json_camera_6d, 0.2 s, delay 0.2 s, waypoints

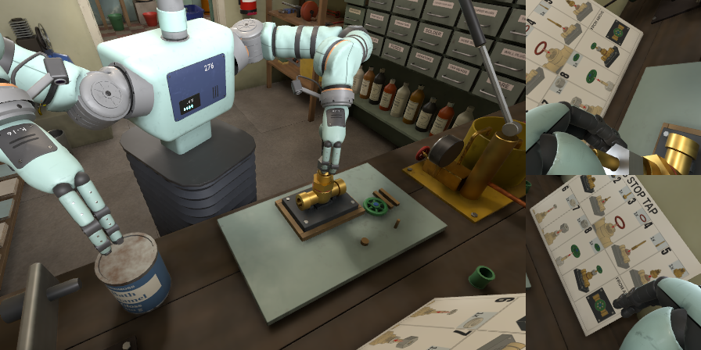R -196 47 315, 2 75 66, 77 41 -49, 81, tips 13 -10 103, 18 89 104, 3 90 105. L 133 -26 585, 2 75 66, 3 -66 75, 26, tips 14 -21 105, 20 -59 105, 6 -60 105. Base. Camera 533, -2 -75 -66
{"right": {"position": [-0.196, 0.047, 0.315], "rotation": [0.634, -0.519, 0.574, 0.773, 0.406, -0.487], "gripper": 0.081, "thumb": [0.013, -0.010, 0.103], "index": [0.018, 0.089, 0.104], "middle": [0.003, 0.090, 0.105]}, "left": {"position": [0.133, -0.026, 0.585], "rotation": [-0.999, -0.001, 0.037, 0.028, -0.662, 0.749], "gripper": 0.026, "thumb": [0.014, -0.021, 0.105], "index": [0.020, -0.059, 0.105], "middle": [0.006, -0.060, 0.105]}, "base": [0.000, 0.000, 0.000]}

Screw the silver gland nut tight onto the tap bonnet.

{"right": {"position": [-0.196, 0.047, 0.315], "rotation": [0.634, -0.518, 0.575, 0.773, 0.406, -0.488], "gripper": 0.081, "thumb": [0.013, -0.010, 0.103], "index": [0.018, 0.089, 0.104], "middle": [0.003, 0.090, 0.105]}, "left": {"position": [0.133, -0.026, 0.585], "rotation": [-0.607, -0.512, 0.607, 0.794, -0.414, 0.445], "gripper": 0.012, "thumb": [0.014, -0.037, 0.100], "index": [0.019, -0.050, 0.103], "middle": [0.005, -0.053, 0.103]}, "base": [0.000, 0.000, 0.000]}
